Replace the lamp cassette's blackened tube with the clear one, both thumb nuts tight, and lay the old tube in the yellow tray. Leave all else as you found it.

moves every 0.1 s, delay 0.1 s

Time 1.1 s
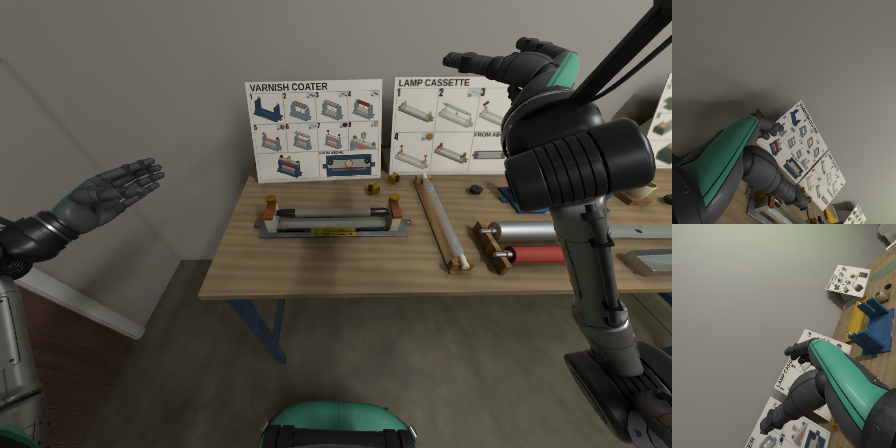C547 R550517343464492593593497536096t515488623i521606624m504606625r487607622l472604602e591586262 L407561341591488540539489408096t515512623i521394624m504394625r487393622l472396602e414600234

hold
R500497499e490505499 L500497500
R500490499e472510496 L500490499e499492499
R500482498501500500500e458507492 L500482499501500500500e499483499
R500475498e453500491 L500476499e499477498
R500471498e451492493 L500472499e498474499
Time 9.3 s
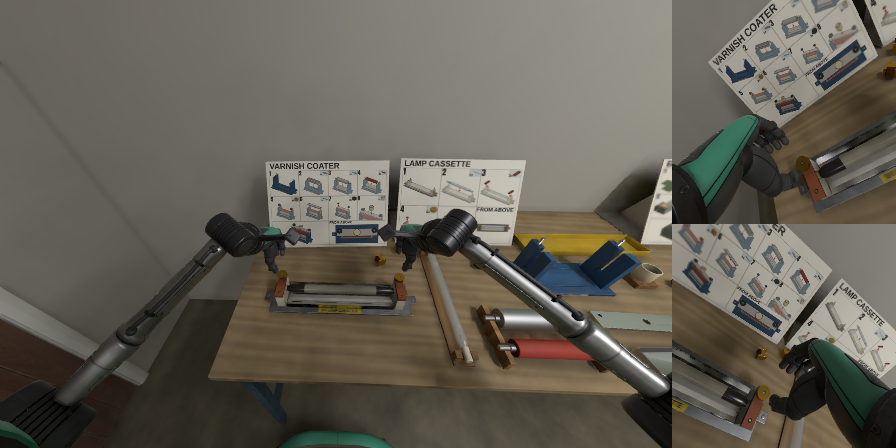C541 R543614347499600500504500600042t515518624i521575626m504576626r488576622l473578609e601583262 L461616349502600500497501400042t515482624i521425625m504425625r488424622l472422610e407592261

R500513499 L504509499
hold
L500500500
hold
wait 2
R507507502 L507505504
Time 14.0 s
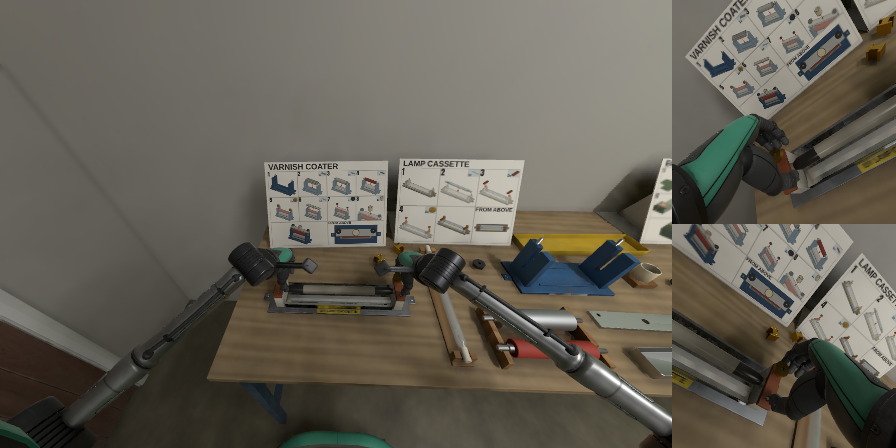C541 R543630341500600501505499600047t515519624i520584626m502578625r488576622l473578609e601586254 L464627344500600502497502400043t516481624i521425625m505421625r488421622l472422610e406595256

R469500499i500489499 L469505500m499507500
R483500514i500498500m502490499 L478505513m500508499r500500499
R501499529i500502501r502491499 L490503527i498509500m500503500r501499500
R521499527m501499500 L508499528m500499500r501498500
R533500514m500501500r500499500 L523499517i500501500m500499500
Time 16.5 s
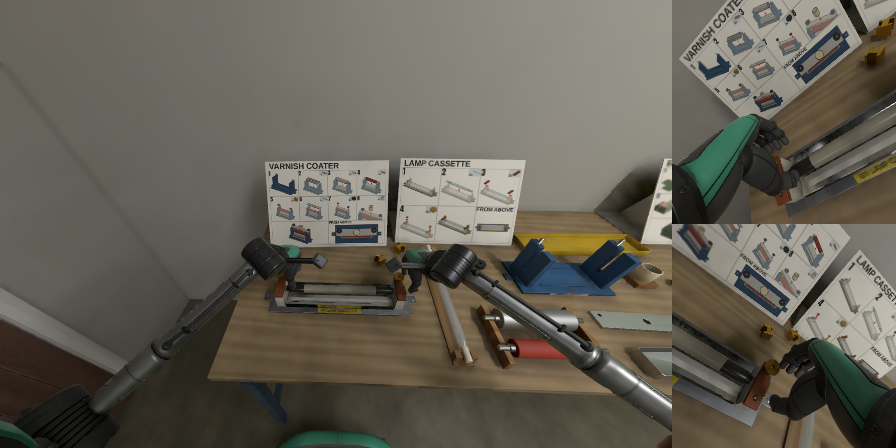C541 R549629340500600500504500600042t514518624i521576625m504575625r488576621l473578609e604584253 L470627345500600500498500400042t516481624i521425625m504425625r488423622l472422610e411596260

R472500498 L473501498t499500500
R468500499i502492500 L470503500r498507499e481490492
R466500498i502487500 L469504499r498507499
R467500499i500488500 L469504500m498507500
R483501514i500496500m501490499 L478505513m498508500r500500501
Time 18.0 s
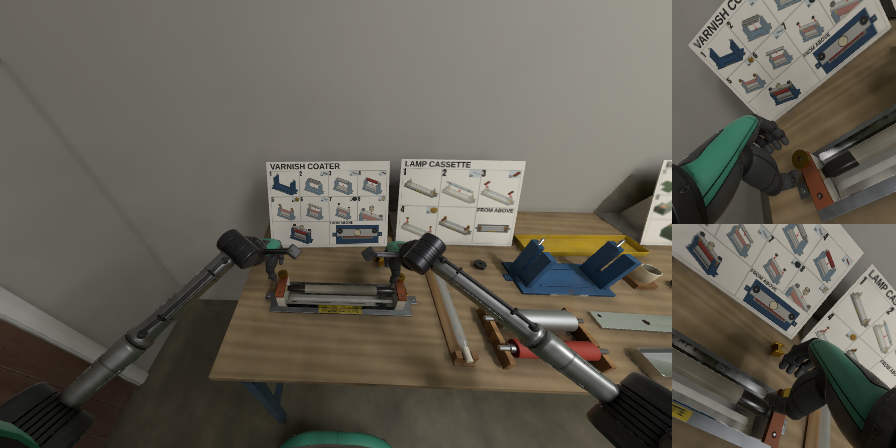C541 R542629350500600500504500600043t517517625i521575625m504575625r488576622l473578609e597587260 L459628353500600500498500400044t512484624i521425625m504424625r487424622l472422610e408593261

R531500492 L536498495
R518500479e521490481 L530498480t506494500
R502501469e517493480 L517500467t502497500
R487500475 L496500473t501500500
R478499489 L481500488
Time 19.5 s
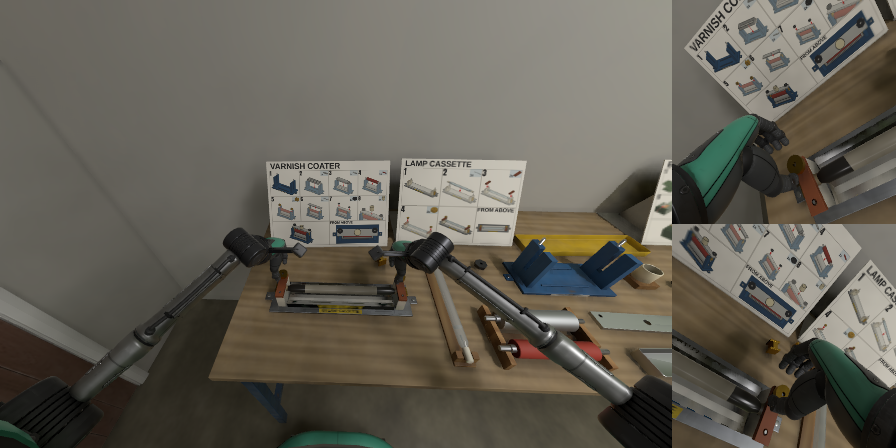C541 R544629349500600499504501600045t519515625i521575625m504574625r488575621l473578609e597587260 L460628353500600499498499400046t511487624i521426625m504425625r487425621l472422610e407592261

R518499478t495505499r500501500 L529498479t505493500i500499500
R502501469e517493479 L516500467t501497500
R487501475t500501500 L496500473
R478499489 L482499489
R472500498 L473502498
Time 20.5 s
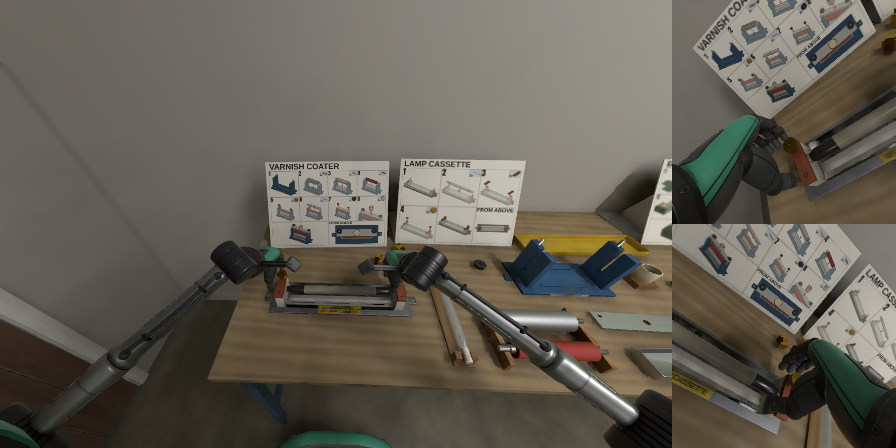C541 R535629343500600500504500600040t515519624i521571625m504575625r488579622l473578609e595590259 L456628346500600500497500400043t515481624i521421626m504425625r487426621l472422610e403592255

R523499528 L509499528m501500500
R534500514i500502500m500502500r500499500 L524499517i500501500m500498500
R535500500 L533500504
R530499491m500501500 L535498495
R517499479e521491481 L529498479t506493500e508506498
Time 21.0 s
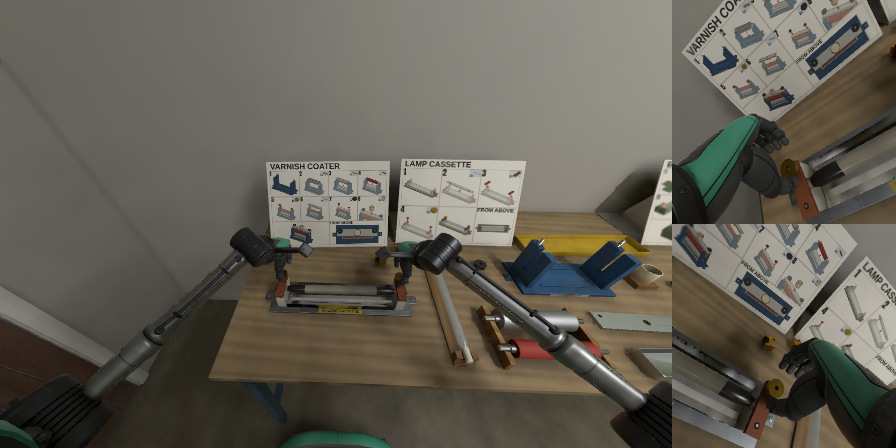C541 R547629349500600500504500600044t516516625i521575625m504575625r488575621l473578609e599587259 L464627353500600500497500400046t512486624i521425625m504424625r488424621l472422610e410593262

R501501469e517494480 L516500467t502497500
R487500476 L497501473t500499500
R478499489 L482499488t500501500
R472500498 L473501498r499504500
R469501499i502490500 L470503500r499508500
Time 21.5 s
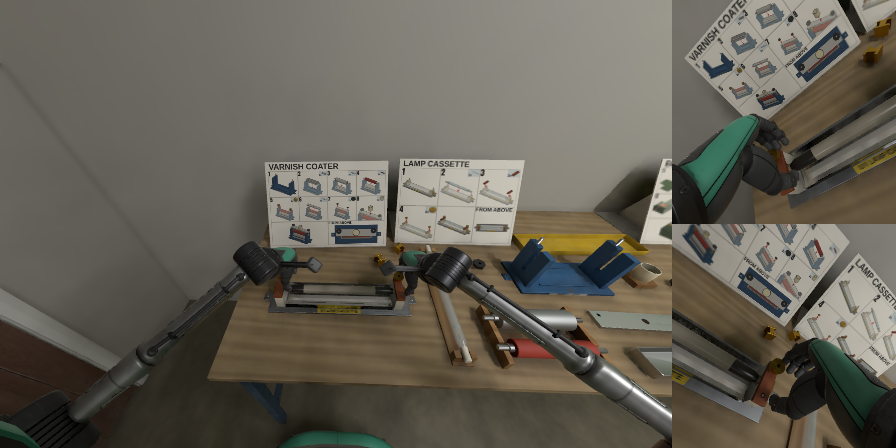C541 R545629340500600501505499600047t515518624i520586626m504576625r488576621l473578609e603585253 L466626344500600501497501400042t515481624i521425625m504424625r489418622l472422610e407594258

R469501498i501487500 L468504499m499503500r499507500
R470501499i500491499m502492499 L471504500m499508500r500502500
R484501514i500499500m501489498 L478505513m500508500r500499500
R503501529i500502500m500496499r501491500 L490504527i498508500m500502500
R523499528i500503500m499500500r500495500 L508500528
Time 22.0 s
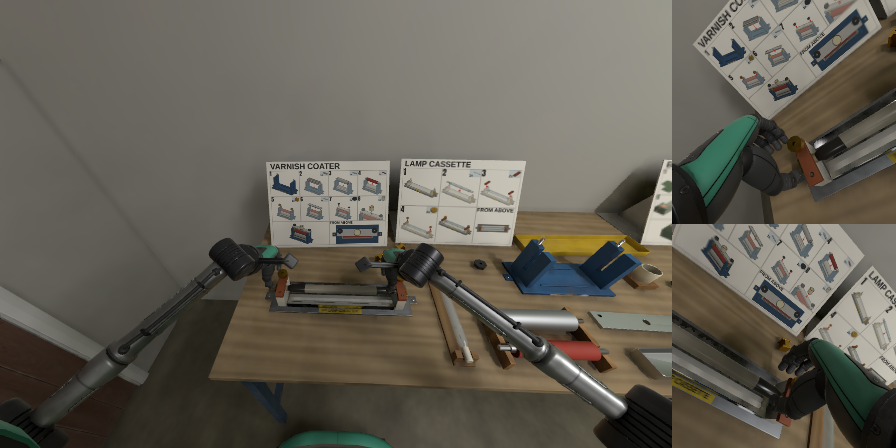C541 R537629347500600500504500600040t515519624i522573625m504574625r488576622l473578609e595590261 L455627350500600500497500400042t515482624i521425625m504426625r488425622l472422610e404591258

R534500514r500499500 L523499517i500501500m500498500
R535500500r500501500 L533499504i501499500
R530499491t499501500m500501500 L536498494t502497500
R516499479t498505499e521490481 L529499479t505493500
R501501469 L516500467
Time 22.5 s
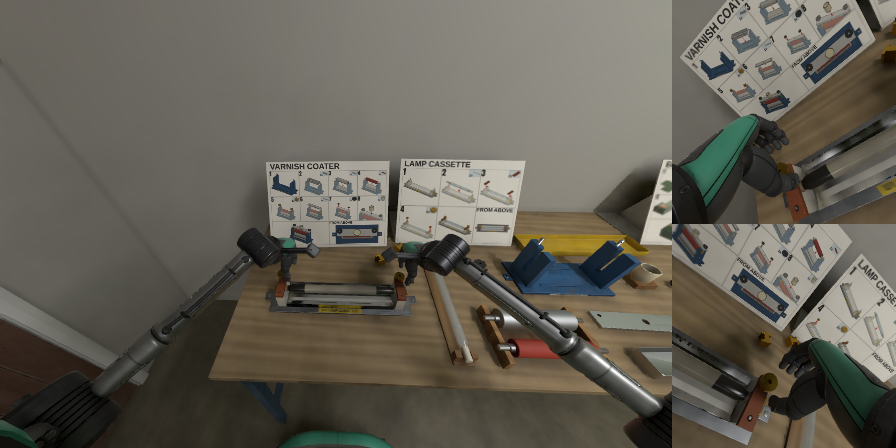C541 R550629347500600500504500600043t515518625i521575625m504575625r488575622l473578609e600586257 L467627352500600500498500400043t515483624i521425626m504424625r488424622l472422610e411594264

R487500476 L497500473t500499500
R479500489t500499500 L482500488
R472500498 L473502498
R468501499 L470503500r499508499
R468501498i501486500 L469504499r499507499e481490492
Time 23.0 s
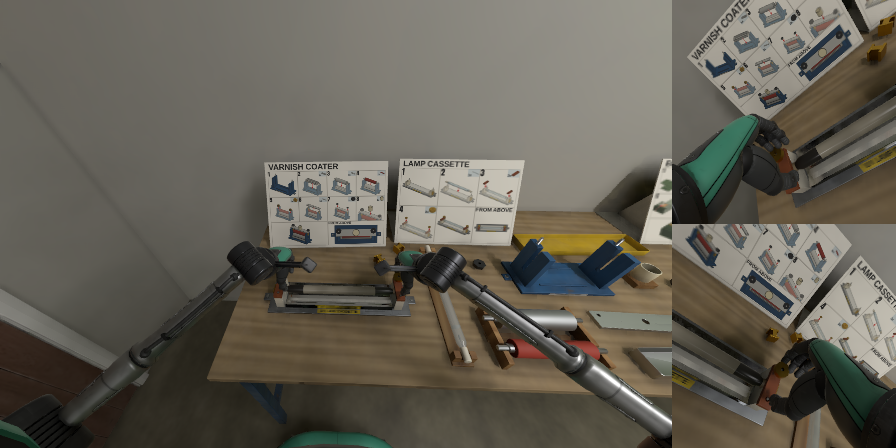C541 R542629340500600501505499600049t515518624i521583625m503580626r488575622l473578609e601587253 L464626344500600502497502400044t515481624i521425626m505419626r488421622l472422610e406594256

R471501499i500491499m502491499 L471504500m498509499r499503500
R485501513i500499500m501489499 L480503513i498506499m500509499r500499500
R504501529m500496499r501491499 L492501527i498509499m500502500
R523499528m500501500 L510499528i499503500
R534500515i500502500m500502500r500499500 L523500517m500498500
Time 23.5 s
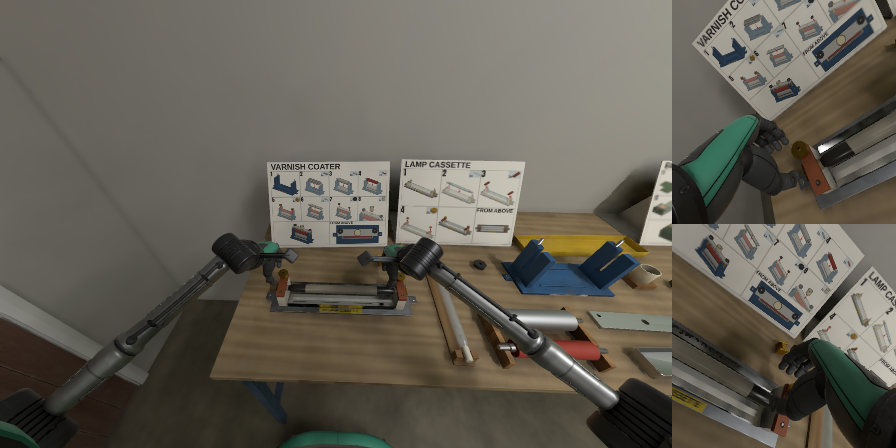C541 R537629348500600500504500600041t515518624i521574625m504573625r488575622l473578609e594590261 L455627352500600500498500400041t515481624i520426625m504426625r488425621l472422610e403591259

R535500500r500501500 L532500504i501499500
R529499491t499502500 L535498494
R516500479t498505500 L528499479t504493500
R502501469t500502500e517494480 L515499467t501498500
R487500475 L496500473
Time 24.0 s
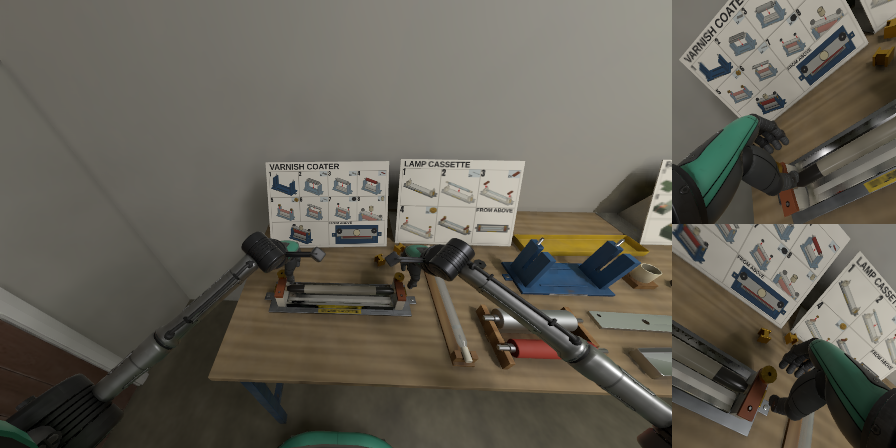C541 R549629342500600500504500600042t515518624i521575625m504575625r488576621l473578609e604585252 L469627346500600500498500400042t515481625i521425625m504425625r488424621l472422610e411595260

R478499489 L482500489
R472500498 L473502498
R468501499i501491500 L468503500r498506500
R468501498i501485500 L466504499r498508500e480490492
R470501499i500488499m501492499 L461505503r498509500
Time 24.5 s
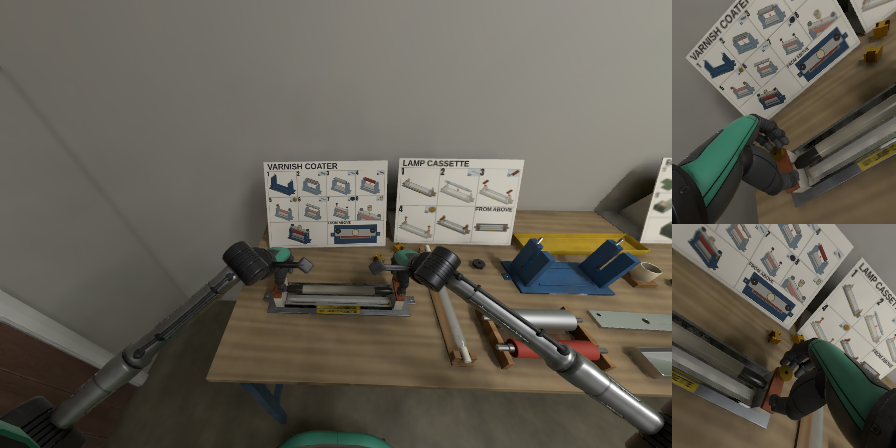C541 R538629340500600501505499600047t515519624i521576625m503585626r487578622l473578609e596589255 L463626343502600501494501400043t515481625i522425625m510423625r488418622l472422610e402592255

R482501514i500497500m501488499 L462505519m493502500r498511499
R496501528i500502500m500489498r501492499 L466506533m490504500r499512499
R512500520m500496499r501493499 L484507524m490505500r500506499
R524500500i500503500m500501500r500499500 L516503503m499501500r501498500
R524501490m500503501 L521499493r501495500
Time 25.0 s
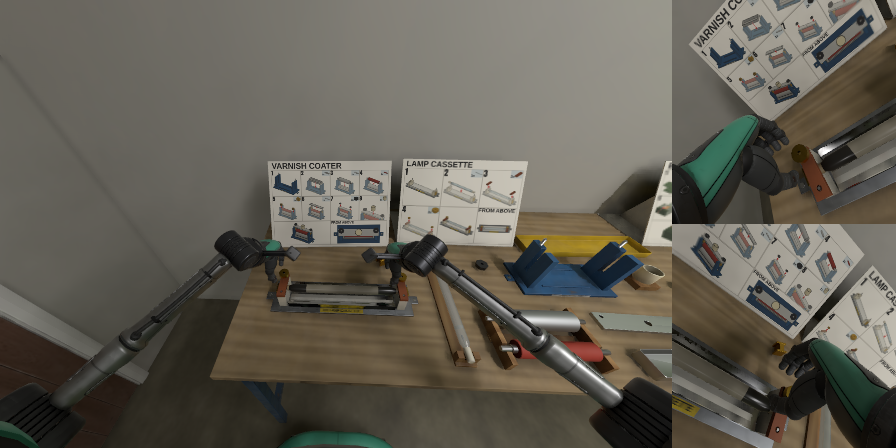C541 R542629346501600499504501600040t515519624i521574625m504573624r488575621l473578609e599588257 L460628350501600500497500400041t515481625i521425625m502426625r487429621l472422610e407592258

R514500493 L513497494m502499500
R503499498 L502498498
hold
hold
hold
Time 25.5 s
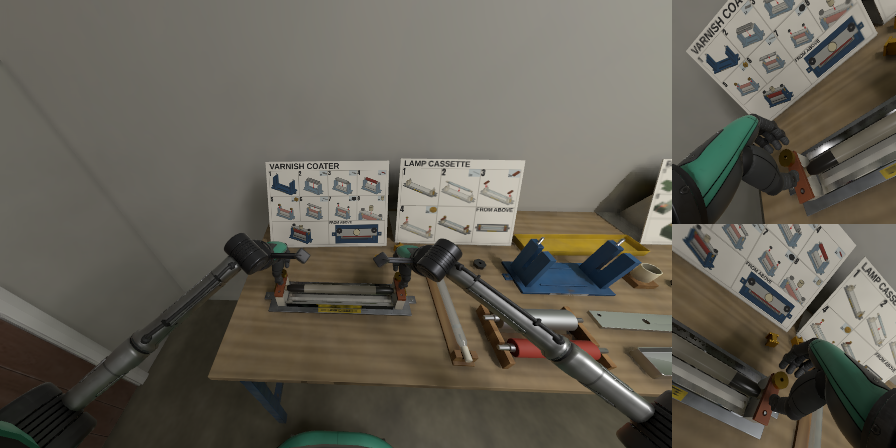C541 R544629345500600500504500600042t515519624i521575625m504575625r488575621l473578609e599588257 L461627350500600500498500400042t515481625i521425625m504425625r488424621l472422610e406592260

R501500500
R501500500 L501499500
hold
hold
hold
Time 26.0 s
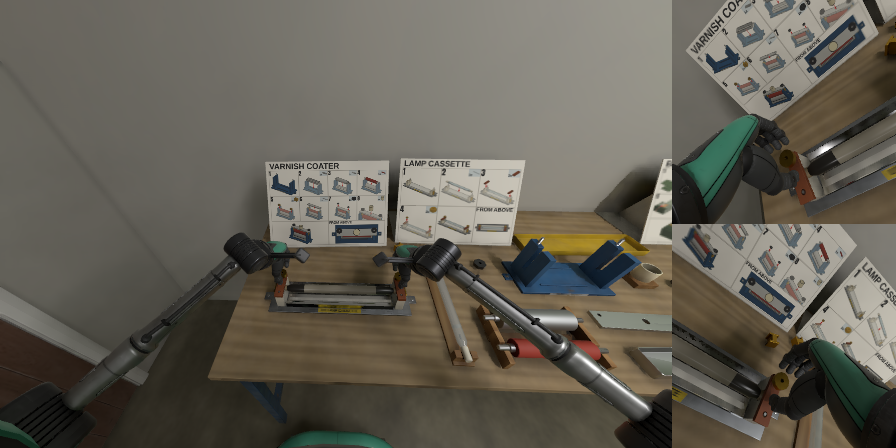C541 R544629345500600500504500600042t515519624i521575625m504575625r488575621l473578609e599588257 L461627350500600500498500400042t515481625i521425625m504425625r488424621l472422610e406592260

Rt500505500i500495500m500494500r500495500l500494500 Lt500494500i500505500m500506500r500505500l500504500
Rt500511500i500489500m500489500r500489500l500488500 Lt500488500i500510500m500511500r500511500l500510500
Rt500511500i500488500m500488500r500488500l500488500 Lt500488500i500511500m500512500r500511500l500510500
Rt500511500i500488500m500488500r500488500l500488500 L500500500t500488500i500511500m500512500r500511500l500511500
Rt500509500i500495500m500498500r500495500l500495500 Lt500499499i500501500m500499500r500505500l500506500
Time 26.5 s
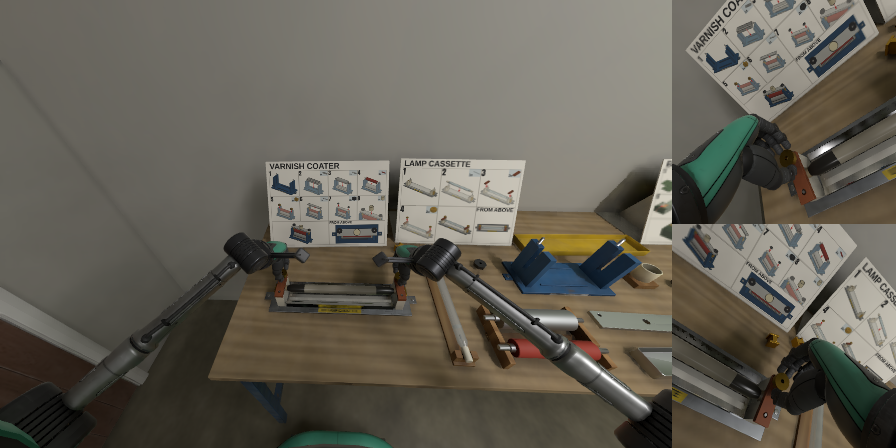C541 R544629345500600500504500600022t515528624i521565626m504565626r488565622l472566609e599588257 L461627350500600500498500400022t515472625i521435625m504435625r488435621l472431610e406592260

Rt500502499i500499499m500499499r500496500l500497500 Lt500495498m500499499
Rt500507497i499497498m500498498r500499500 Lt501489496i499501498m500499498
Rt501512495i499494497m500495497 Lt501487496i499504498m500502498
Ri499493498m500495498 Lt501490497i499504499m500502499
Rt501512497i500491498m500494498r500498500l500498500 Lt501489497
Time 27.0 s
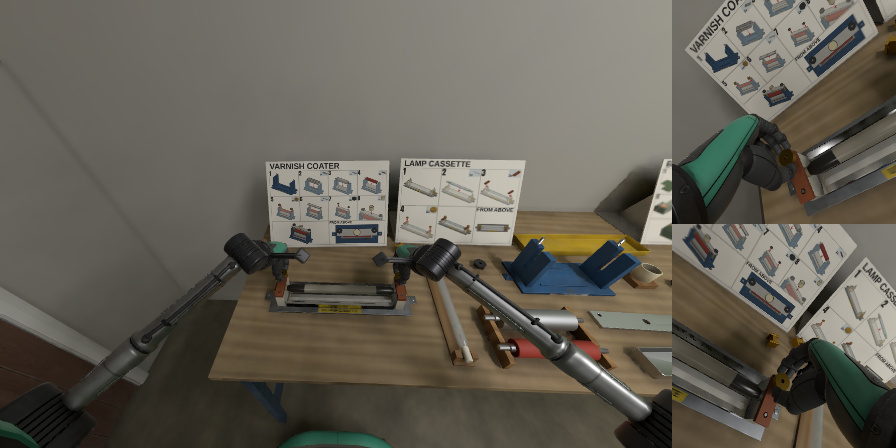C541 R544629345500600500504500600020t515530624i521565625m504565625r488560622l472562609e599588257 L461627350500600500498500400021t515471624i521435624m504435624r488438621l472436610e406592260

Li500505499
Lt501487497i500506499m500504500r500501500l500501500
hold
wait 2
Lt500487496
R501499499 Lm501503498
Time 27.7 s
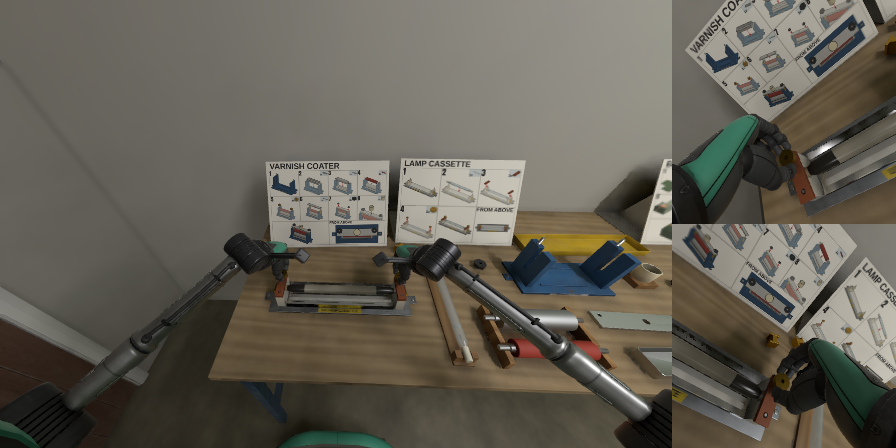C541 R544629346500600500504500600019t516530624i521564625m504564625r488558622l472560609e599588257 L461627350500600500498500400020t515471624i521436625m503436625r488439621l472437610e406592260

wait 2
R500500500
hold
R500497500 L499497501
R500494500t499512497m501494498 L499494501
R500490499 L499489501
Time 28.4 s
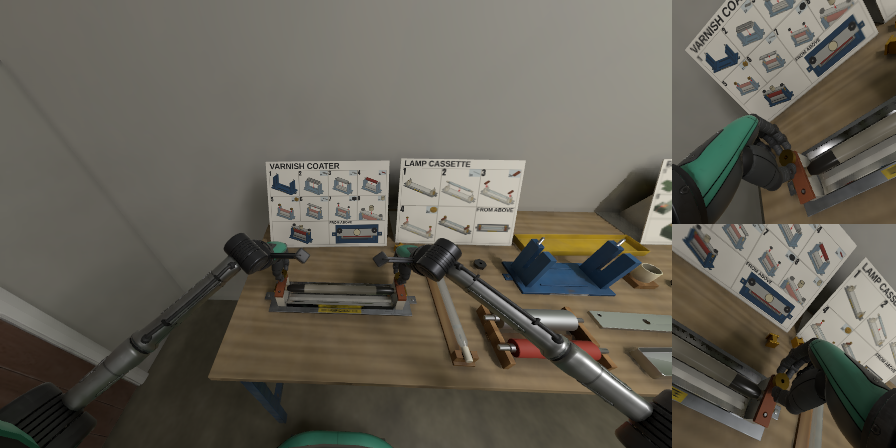C541 R544628345500600500504500600019t516530624i521564625m504565626r488558622l472560609e599587257 L461627350500600500498500400020t515471624i521436625m504435625r488439621l472437610e406592260

R499487497 L499484500
R494486490e504496500 L495482492t500486497i500507498m500505499r500501500l500502500
R487488481 L491489481t501494499m500502500
R480494471 L486496472r500502500
R481500472 L486500473t500507504i500499502m500501502r500502500l500502500
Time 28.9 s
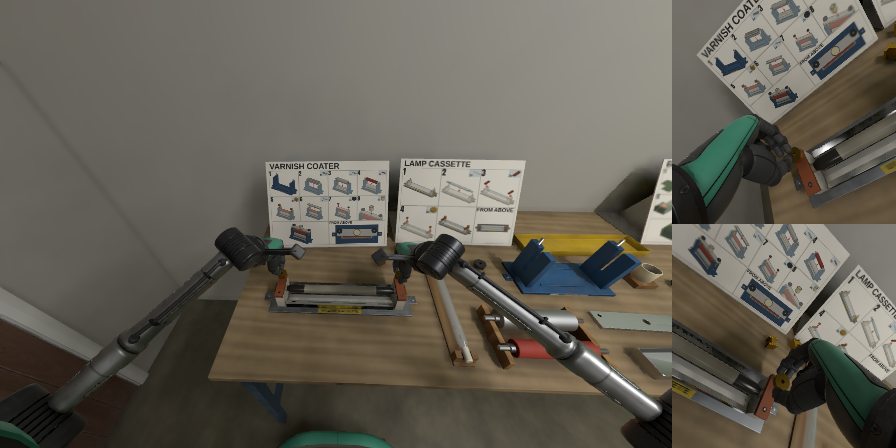C541 R540623340500600500504500600020t514530624i521563625m504565626r488558622l472560609e600587256 L458621345500600500498500400001t516457621i521442623m504440624r488440621l472438610e401590256

R489502483 L491501484t499507504m500502502
Lt499506503i500500502m500503501
L501501501t500498499i500501499m500501499
Lt500500499i500502500m500501500
Rt502513496i499493498 Lt500501500
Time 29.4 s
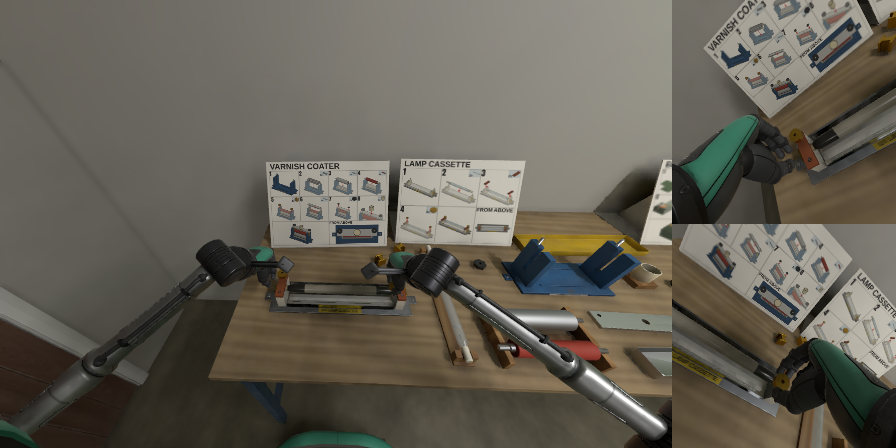C541 R536623334500600500504500600020t514529624i521563625m504565626r488558622l472560609e599588254 L455622339500600500498500400005t515462624i521442625m504442625r488442621l472440610e398589252

R499499499
L501499501t500506501i500495500m500495500r500495500l500495500
L505498508t500511500i500489500m500489500r500489500l500492500
L509497515t500516500i500484500m500484500r500489500l501489500
R501500501 L511497519t500514500i500486500m500487500r500488500l500489500
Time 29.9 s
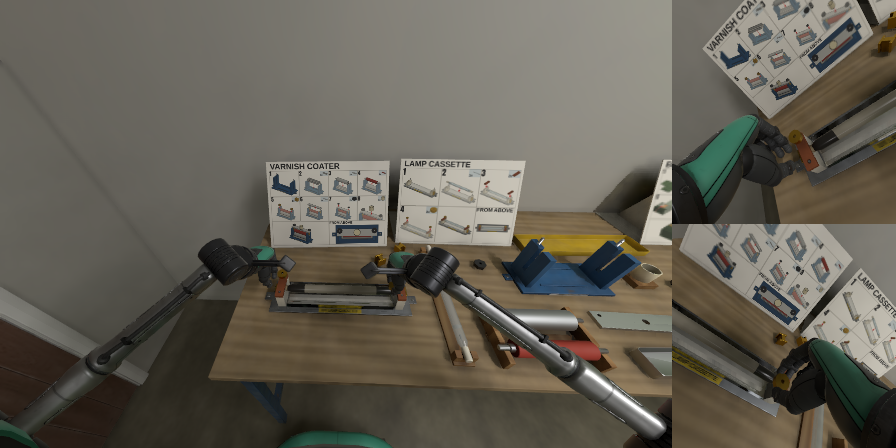C541 R536623334500600500504500600019t515530624i521564625m504564626r488558622l472560609e600588255 L456621341500600500498500400015t515468624i521438625m504438625r488437621l472436610e399590254

L510497519i500492500r500491500l500489500
L509497515
L507497511
hold
hold
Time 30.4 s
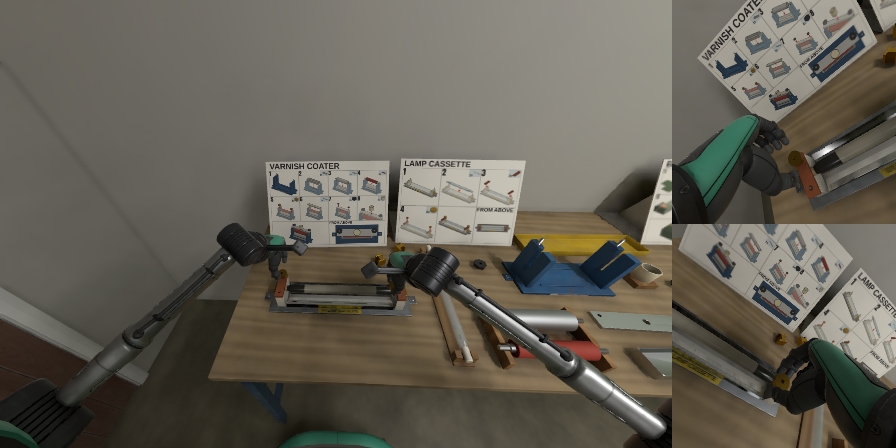C541 R537623334500600500504500600019t515530624i521564625m504564626r488558622l472560609e599588254 L461620349500600500498500400042t515482624i521425626m504425625r488424621l472422610e406591261

L500500500
hold
L503500501
L509502504
L515505507
L517510508
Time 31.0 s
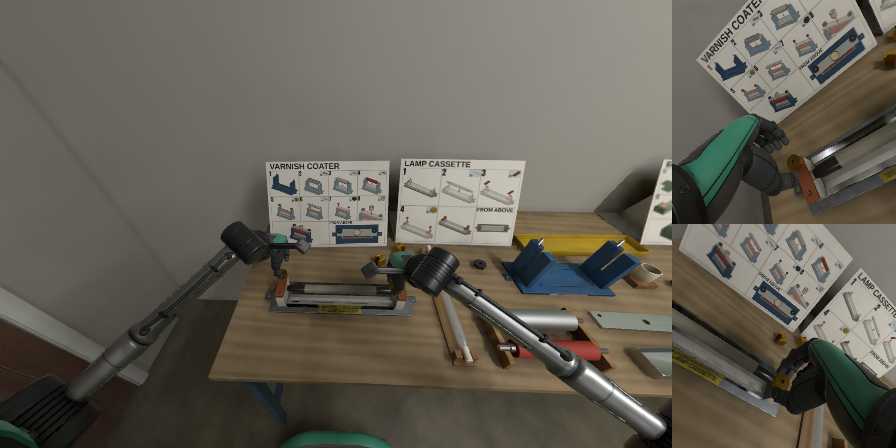C541 R537623335500600500504500600019t515530624i521564625m504564626r488558622l472560609e600588254 L462620350500600500498500400042t515482624i521425626m504425625r488424621l472422610e407592262

L515512507
L509514504
L505513496
Rt500512497 L506508477
L505502467
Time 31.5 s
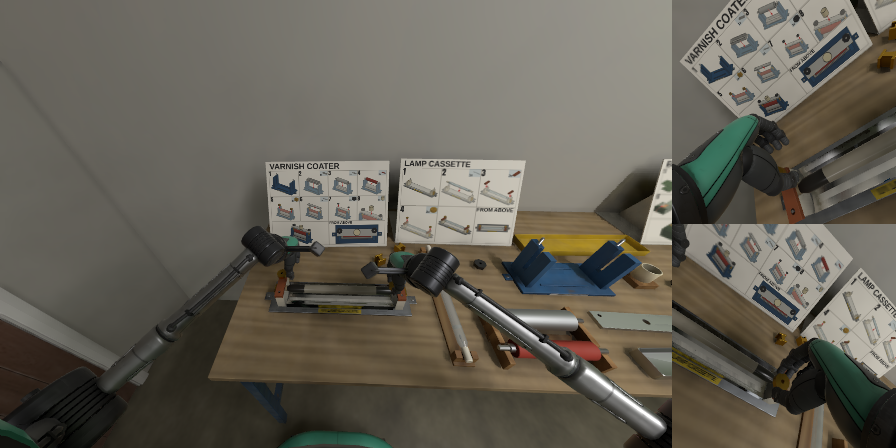C541 R537623334500600500504500600019t515530624i521564625m504564626r488558622l472560609e599588254 L468626352500600500498500400042t515482624i521425626m504425625r488424621l472422610e412594264

L493499475
L481500491
L473502499r499507500
L469503500r498509500
L465505500r498510500
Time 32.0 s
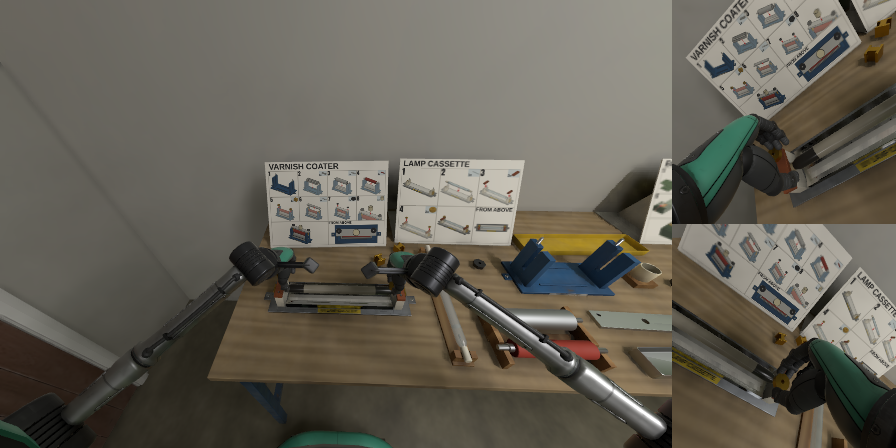C541 R536624334500600500504500600020t515529624i521564625m504564626r488558622l472560609e598588254 L465626344501600501495502400042t515482624i521425626m507425625r489417622l472422610e404593256

L462505506m495501500r498512499
L463506523m492502499r498514499e494492509
L469506536m490503499r499515498
L480506534m489502500
L518503516m499501500r500497500
